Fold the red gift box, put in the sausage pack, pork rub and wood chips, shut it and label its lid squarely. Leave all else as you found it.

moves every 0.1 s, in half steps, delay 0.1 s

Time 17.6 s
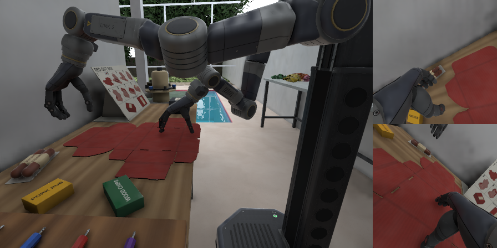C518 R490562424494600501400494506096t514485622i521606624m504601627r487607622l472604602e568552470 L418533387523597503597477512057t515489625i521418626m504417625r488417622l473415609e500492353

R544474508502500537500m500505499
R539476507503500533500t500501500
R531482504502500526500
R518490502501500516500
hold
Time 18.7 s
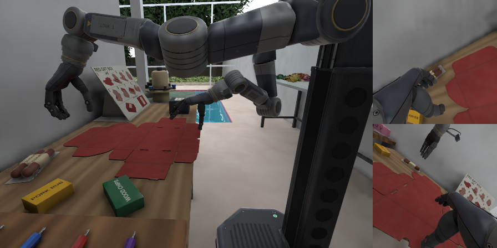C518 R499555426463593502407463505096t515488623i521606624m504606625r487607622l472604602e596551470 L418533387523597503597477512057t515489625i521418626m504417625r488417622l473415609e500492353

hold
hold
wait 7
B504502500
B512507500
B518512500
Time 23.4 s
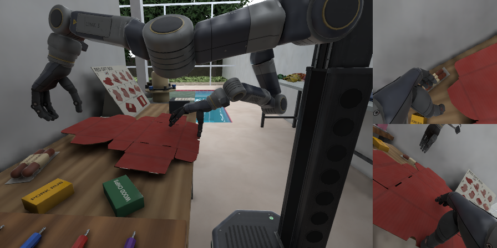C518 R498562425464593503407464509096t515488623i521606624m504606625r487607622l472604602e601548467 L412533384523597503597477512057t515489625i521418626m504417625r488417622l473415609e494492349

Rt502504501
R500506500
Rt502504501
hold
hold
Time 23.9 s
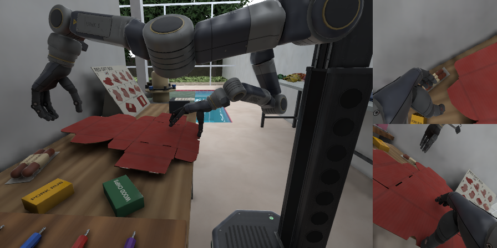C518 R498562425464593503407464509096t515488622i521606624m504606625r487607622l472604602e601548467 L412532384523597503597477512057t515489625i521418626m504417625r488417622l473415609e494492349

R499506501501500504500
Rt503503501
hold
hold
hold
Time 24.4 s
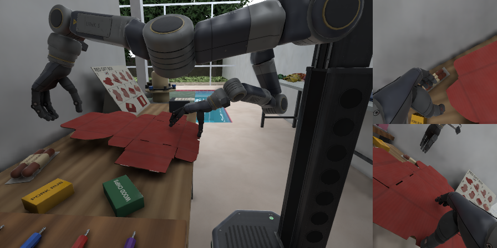C518 R498562425464593503407464509096t515488622i521606624m504606625r487607622l472604602e601548468 L412532384523597503597477512057t515489625i521418626m504417625r488417622l473415609e494492349

hold
hold
hold
hold
hold
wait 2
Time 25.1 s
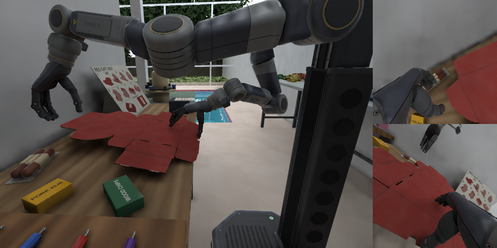C518 R498562425464593503407464509096t515489623i521606624m504606625r487607622l472604602e601548468 L412532384523597503597477512057t515489625i521418626m504417625r488417622l473415609e494492349

hold
hold
Rt501503501
hold
hold
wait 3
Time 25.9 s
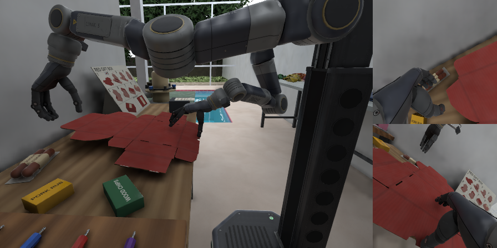C518 R498562425464593503407463509096t515488623i521606624m504606625r487607622l472604602e601548468 L412532384523597503597477512057t515489625i521418626m504417625r488417622l473415609e494492349

hold
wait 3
Rt502504500
hold
hold
Rt502504501
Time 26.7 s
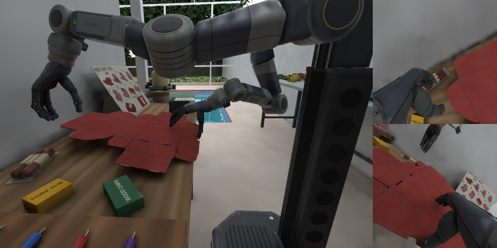C518 R498562425464593503407464509096t515489622i521606624m504606625r487607622l472604602e601548468 L412532384523597503597477512057t515489625i521418626m504417625r488417622l473415609e494492349

R497504500
hold
hold
hold
hold
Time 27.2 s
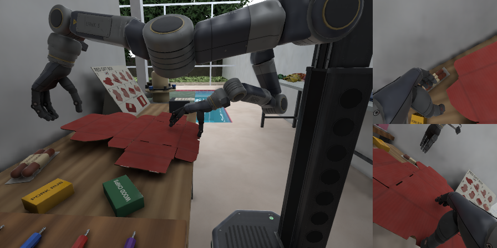C518 R498562425464593503407464509096t515488622i521606624m504606625r487607622l472604602e601548468 L412532384523597503597477512057t515489625i521418626m504417625r488417622l473415609e494492349

hold
hold
hold
hold
hold
L498520510500502500500
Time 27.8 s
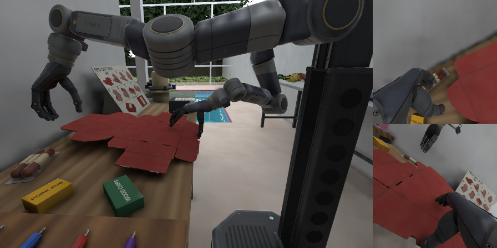C518 R498562425464593503407464509096t515489622i521606624m504606625r487607622l472604602e601548468 L412532384523597503597477512057t515489625i521418626m504417625r488417622l473415609e494492349

L497542520500504497500
L495558527499504496500
L494564528500504497500
L498560521501504499500
L504552510
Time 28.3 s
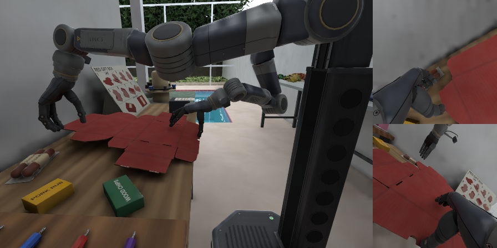C518 R498562425464593503407464509096t515489622i521606624m504606625r487607622l472604602e601548468 L410544389525597502596475509057t515489625i521418626m504417625r488417622l473415609e494494356

L514544503500502500500
L526534498
L534522495
R500504500 L538510494
R511502495500500497500 L530496497
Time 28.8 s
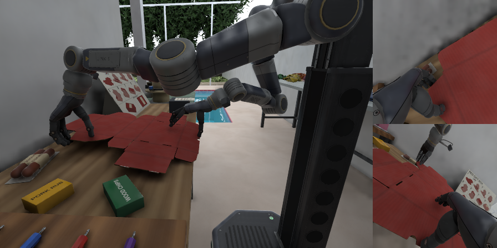C518 R498562425464593503407464509096t515489622i521606624m504606625r487607622l472604602e601548468 L415555390526597502596474507057t515489625i521418626m504417625r488417622l473415609e496503353

R521504491500500492500 L521488499
R517518489497502489500 L513490502
R507534490498502486500 L506494500
R502544490499500484500
R502548490499500484500 L503496500e499494496
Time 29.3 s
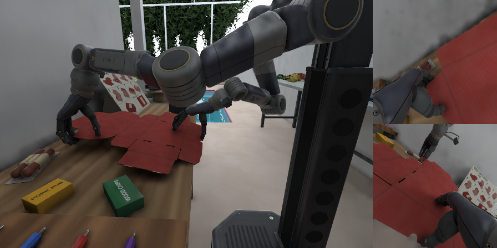C518 R501565423472596502404472510096t515492623i521606624m504606625r487607622l472604602e599549467 L420554389525597502596474507058t515489625i521417626m504417625r488417622l473415609e498506348

R502548493 L510482499500502508500e505504473
Rt505501501m502497502 L521464496499502520500
Rt506500501 L534454495499504525500
Rt507500501m503495502 L544446494498508527500
Rt508501501m503495502 L557444493498510527500i500504500
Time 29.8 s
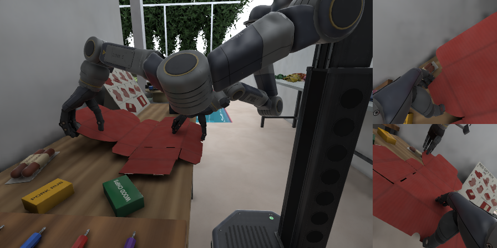C518 R502567422478597502403478510096t512492622i521606624m503609624r487607622l472604602e595550467 L424547389513599501599487506059t515489625i521414626m504417625r488417622l473415609e501509339

Rm503495502 L568444493499514528500
Rt509501501m503494503 L579446491501518527500i500506500e550530436
Rt509501501 L588452488502522526500e557528438
Rt509501501i500499501m502493503 L594464486502524520500i500507500e564532442
Rt509502501 L598476484501526516500e571536450
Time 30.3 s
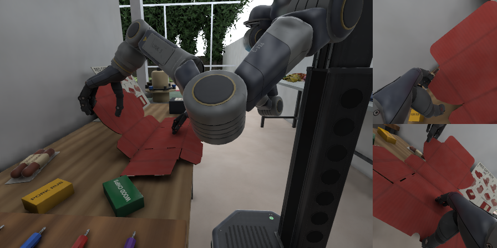C518 R502567423478597502403477510096t514490623i521606624m504609625r487607622l472604602e596550467 L442531386486599501599515492059t515489625i521414625m504417625r488417622l473415609e514517323

Rm502492502 L600488483501528510500i500507500e578536454
Rt508502500 L598498484500530506500e583534457
L597510483500532503500
Rm502491502 L592522481500532500500i500502500
Rt507503501 L584530484500528497500i500501500
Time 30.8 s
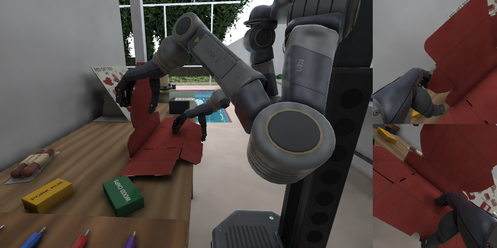C518 R502567423477597502403477510096t515490622i521605624m504609625r487607622l472604602e596550467 L469528381476597508591525468056t515489625i521420625m504417625r488417622l473415609e537528310

Rt506503501m502490502 L575538487500524497500e611526489
Rt505503501 L567546486500520497500i500500499
Rm502489502 L560550488500518497500
L551546490499514499500i501499500
Rt505503501m502488502 L540538493499510499500e574472479
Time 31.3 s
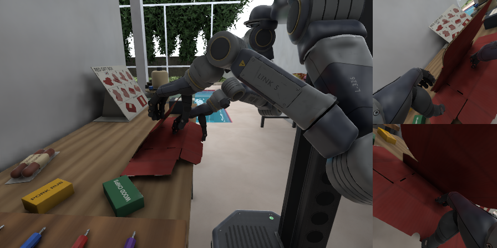C518 R502567423477597502403477510096t514490622i521605624m504609625r487607622l472604602e596550467 L490539377479597513582525448057t515489625i521419625m504417625r488417622l473415609e569535309

L502506496500500497500e505482482
Rm502488502 L460472499500490497500
Rm502487503 L432454501500484497500
L419450499499482499500e371488498
Ri500501500m502486503 L412454498497480497500e373466491
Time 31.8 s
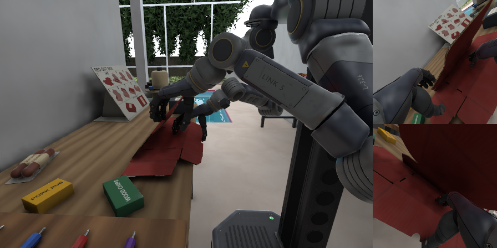C518 R502567422477597502403477510096t514489622i521605624m504608625r487607622l472604602e596550467 L488537376479597512583524451057t515489625i522417625m504417625r488417622l473415609e565534308

L407460495497480497500e387458494
L409468479499484499500i499501501e418458495
Rm502486502 L416476461499486499500e451464492
Rm502485502 L436484447i499500500e485476487
R500532497 L460492447500496500500e509488486
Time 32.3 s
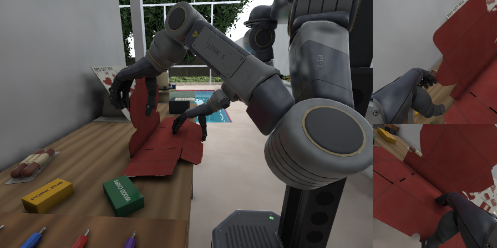C518 R502567422477597502403477510096t514489622i521606624m504608625r487607622l472604602e596550467 L465526371480598507591521465057t515489625i521418626m504417625r488417622l473415609e538523305

R502514496500498494500 L483498464
R502490496m502485502 L493500487
R500470497m501486502
R500460500m499499500
R503472503t499499501m498510499
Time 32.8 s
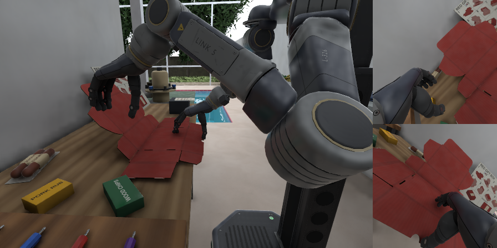C518 R502564422480598502403480509094t518491623i521606624m506594627r487607622l472604602e592551467 L459526363481598507592521466057t515489625i521418625m504417625r488417622l473415609e539522303

R504488502t497497500m499512498
Rt497496500m499508499
hold
hold
hold
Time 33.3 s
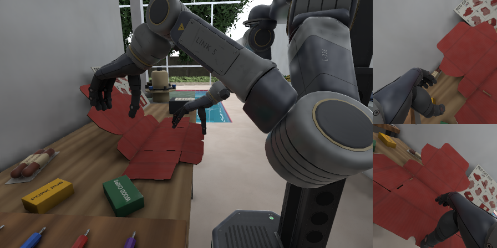C518 R502560422479598502403479509096t515488623i521606624m504606626r487607622l472604602e590551467 L459525364480598507592521466057t515489625i521418625m504417625r488417622l473415609e540522303

L503502503
hold
hold
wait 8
B496500500
B485499500
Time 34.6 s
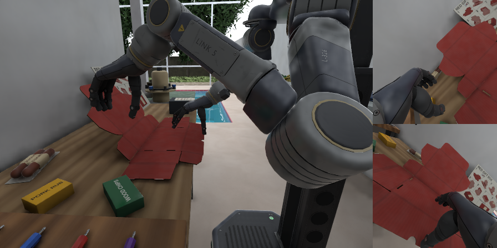C518 R502560422479598502403479509096t515488623i521606624m504606626r487607622l472604602e590551467 L459526364480598507592521466057t515489625i521418625m504417625r488417622l473415609e540522304

B471499500
B458498500
B448498500
B442497500
L500500503 B440497500
